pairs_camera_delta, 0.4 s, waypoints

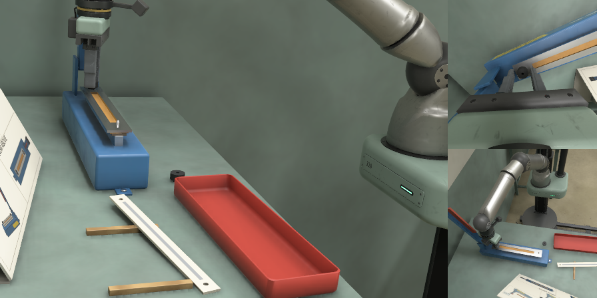R -252 -134 1354, -9 95 31, 2 31 -95, 34. Camera 422, 9 -95 -31

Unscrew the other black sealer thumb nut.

position x=+0 y=+0 z=+0 rotation rx=-4.3 ry=+44.2 rz=+14.4
